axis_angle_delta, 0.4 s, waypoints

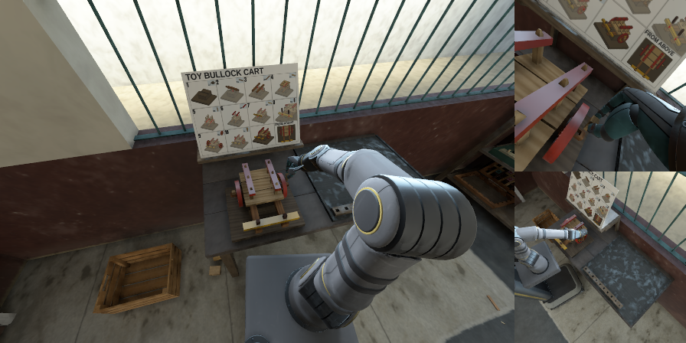R 461 16 906, -5 18 -98, 99 16 -2, 3, tips 13 28 104, 13 49 105, 6 38 53. Base. Camera 17 156 1448, 65 -2 -76, -3 -100 0

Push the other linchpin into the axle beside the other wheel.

position: 0.0 0.3 -0.3; rotation: 0.09 -0.01 1.00 0.4; gripper: 0.0; thumb: 0.2 1.3 -0.4; index: 0.2 -1.2 -0.5; middle: 0.0 0.0 0.0
base: 0.0 0.1 0.0
